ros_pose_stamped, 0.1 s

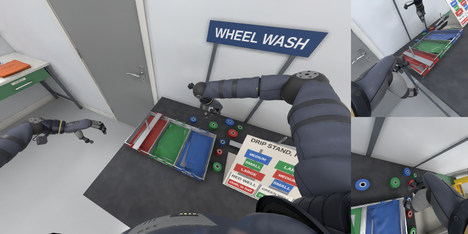R 556 -271 179, -16 1 -99, 37 -93 -7, 17, tips 14 24 124, 15 69 125, 7 43 74, -10 40 66, -22 39 60. L 504 343 168, -10 -34 -93, -50 83 -25, 60, tips 15 -9 124, 21 -84 125, 4 -84 125, -13 -84 122, -27 -86 109. Base. Head -8 50. Camera 127 -11 712, 64 -9 -77, -14 -99 0
right_pose: {position: {x: 0.5561, y: -0.2705, z: 0.1795}, orientation: {x: -0.979, y: -0.189, z: 0.080, w: 0.018}}
right_gripper: {position: 0.0172}
right_thumb: {thumb_x: 0.0144, thumb_y: 0.0241, thumb_z: 0.1242}
right_index: {index_x: 0.0152, index_y: 0.0693, index_z: 0.1250}
right_middle: {middle_x: 0.0067, middle_y: 0.0434, middle_z: 0.0743}
right_ring: {ring_x: -0.0099, ring_y: 0.0400, ring_z: 0.0656}
right_little: {little_x: -0.0216, little_y: 0.0386, little_z: 0.0597}
left_pose: {position: {x: 0.5039, y: 0.3427, z: 0.1676}, orientation: {x: 0.249, y: -0.951, z: 0.155, w: 0.095}}
left_gripper: {position: 0.0601}
left_thumb: {thumb_x: 0.0145, thumb_y: -0.0090, thumb_z: 0.1240}
left_index: {index_x: 0.0213, index_y: -0.0842, index_z: 0.1250}
left_middle: {middle_x: 0.0043, middle_y: -0.0840, middle_z: 0.1252}
left_ring: {ring_x: -0.0127, ring_y: -0.0845, ring_z: 0.1217}
left_little: {little_x: -0.0271, little_y: -0.0864, little_z: 0.1087}
base: {forward: 0.0000, left: 0.0000, turn_left: 0.000}
head: {pan: -0.138, tilt: 0.873}

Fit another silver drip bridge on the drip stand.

right_pose: {position: {x: 0.5368, y: -0.3129, z: 0.1910}, orientation: {x: -0.994, y: -0.079, z: 0.075, w: -0.017}}
right_gripper: {position: 0.0168}
right_thumb: {thumb_x: 0.0145, thumb_y: 0.0242, thumb_z: 0.1242}
right_index: {index_x: 0.0151, index_y: 0.0698, index_z: 0.1249}
right_middle: {middle_x: 0.0067, middle_y: 0.0435, middle_z: 0.0745}
right_ring: {ring_x: -0.0100, ring_y: 0.0399, ring_z: 0.0657}
right_little: {little_x: -0.0214, little_y: 0.0386, little_z: 0.0597}
left_pose: {position: {x: 0.5037, y: 0.3425, z: 0.1665}, orientation: {x: 0.249, y: -0.951, z: 0.155, w: 0.095}}
left_gripper: {position: 0.0596}
left_thumb: {thumb_x: 0.0146, thumb_y: -0.0091, thumb_z: 0.1240}
left_index: {index_x: 0.0213, index_y: -0.0843, index_z: 0.1249}
left_middle: {middle_x: 0.0044, middle_y: -0.0841, middle_z: 0.1252}
left_ring: {ring_x: -0.0126, ring_y: -0.0838, ring_z: 0.1217}
left_little: {little_x: -0.0271, little_y: -0.0856, little_z: 0.1093}
base: {forward: 0.0002, left: 0.0000, turn_left: 0.000}
